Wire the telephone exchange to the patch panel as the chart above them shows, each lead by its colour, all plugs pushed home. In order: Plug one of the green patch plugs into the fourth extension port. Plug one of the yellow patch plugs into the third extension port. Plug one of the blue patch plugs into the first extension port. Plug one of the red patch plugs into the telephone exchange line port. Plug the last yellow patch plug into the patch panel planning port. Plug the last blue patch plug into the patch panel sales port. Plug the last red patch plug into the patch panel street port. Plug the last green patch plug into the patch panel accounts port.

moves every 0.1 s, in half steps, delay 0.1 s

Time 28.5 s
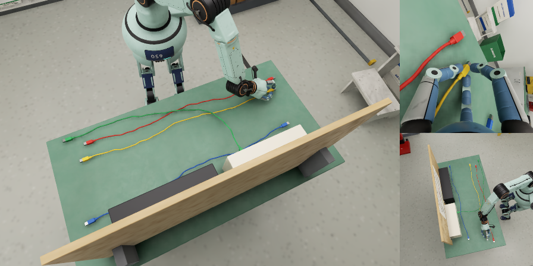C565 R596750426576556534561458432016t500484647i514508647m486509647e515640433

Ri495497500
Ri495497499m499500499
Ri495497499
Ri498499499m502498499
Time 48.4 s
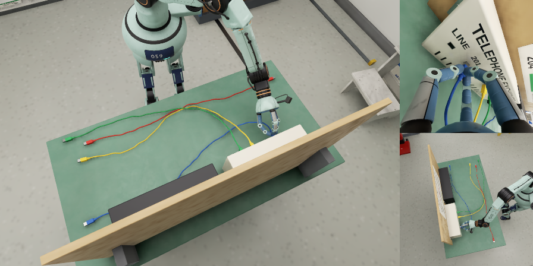C565 R587733361527543414423456454004t500486645i502501644m489507646e523638443

R508502480
R508504480t499522487
hold
Rt500520488i480488482m526484480
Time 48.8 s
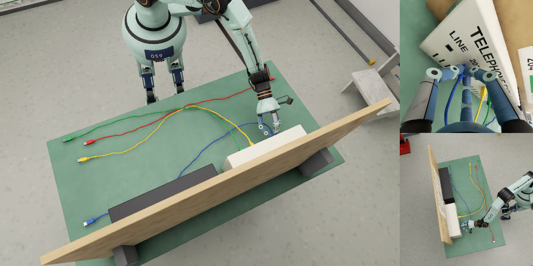C565 R587733359527543414423456454003t500486645i501501643m489507646e523639442

R502502495
R500502500
R498500501
R498500501
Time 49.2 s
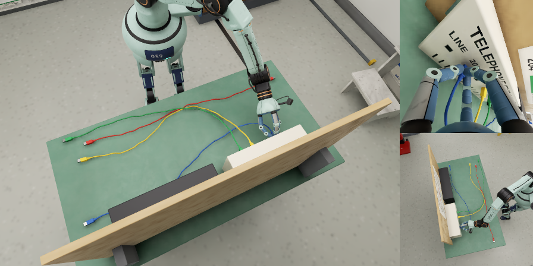C565 R587733359527543414423456454003t500486645i501501644m489508646e523639442

Rt500515492i485492488m519487487
Rt500514493i486492489m518487488
hold
R499500503
Rt500511494i489494492m514490491
Rt500504498i496498497m505496497
Rt500499500i501501500m499500500
Rt500497500i503502500m497501500
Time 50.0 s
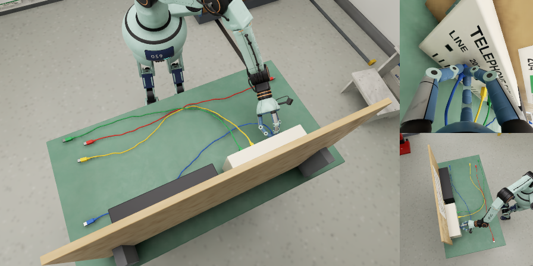C565 R587733359527543414423456454005t500485646i502501644m488508646e523639442

R500500500t500496500i504502500m497502500
hold
Rt500499500
Rt500501500i508505502m499500500
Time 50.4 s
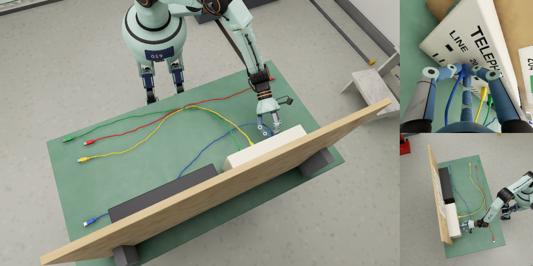C565 R587733359527543414423456454013t500481646i506503644m485510647e523639442

R499498503i509505502m499499500
R493482513t500500501i508505502m499499500
R490468523t500498500i506504501m498500500
R493468539500492500500t500498500i504502501m498501500
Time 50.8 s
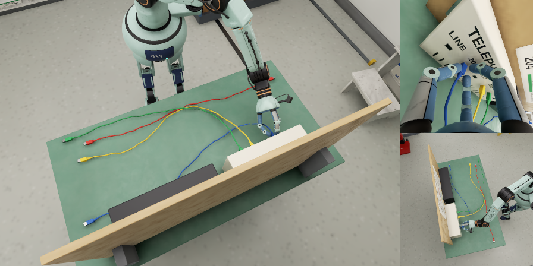C565 R586731361527543414423456454019t500481646i514508646m484510647e523637443

R499476555500480500500
R505490563500472500500i502501500
R510504562500466500500
R509510561501462502500
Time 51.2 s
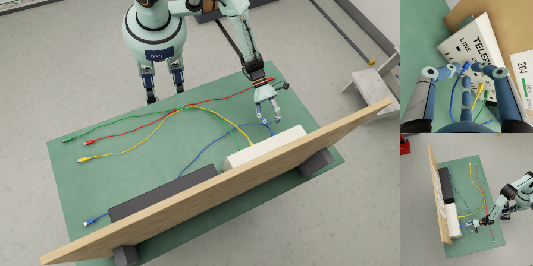C565 R587727373540543419431456442024t500480646i517510646m483510647e520628447

R504510561501462502500
R501510558501462502500
R499508555501462502500
R497508551501462502500
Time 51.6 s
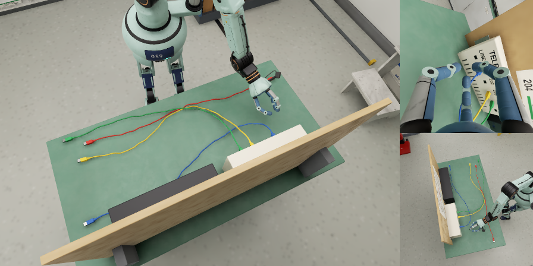C565 R589729387561544434451455425025t500480646i518510646m482510647e517624447

R494508550500460500500
R494506550500460500500
R494506550501462502500
R492508549501462502500
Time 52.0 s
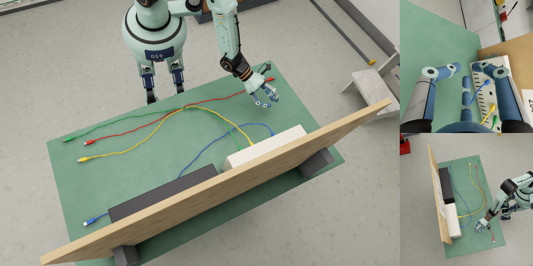C565 R589730399577544453474455415025t500480646i518510646m482510647e513622444

R491508548501460502500
R493506547500460500500
R492506545500462500500
R492506545501462502500
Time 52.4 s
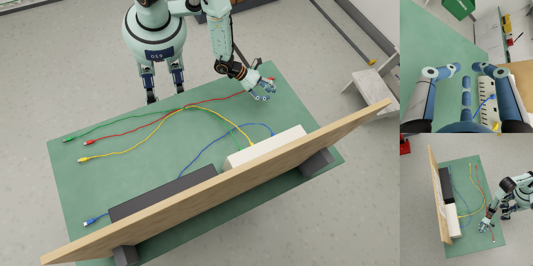C565 R587732410586545477500454411025t500480646i518510646m482510647e509621441

R493506547501460502500
R493506547501460502500
R492508545501460502500
R492506545501462502500
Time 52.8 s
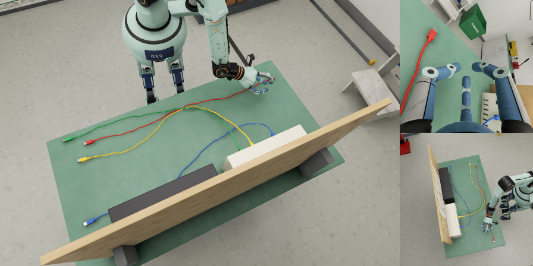C565 R586733422589546502526455415025t500480646i518510646m482510647e507622438

R493506544500464500500
R496510540500466500500
R499514537501470502500
R508524532501476502500
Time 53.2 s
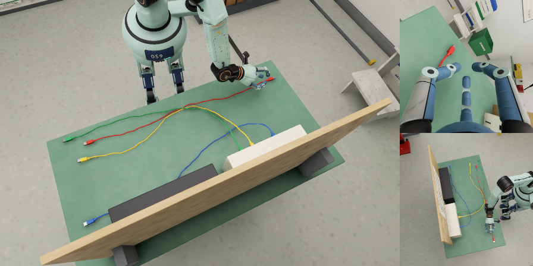C565 R585735432585547525547455424025t500480646i518510646m482510647e506624437

R516534526500484500500
R515534517502492499500
R512526510
R506514504500498500500
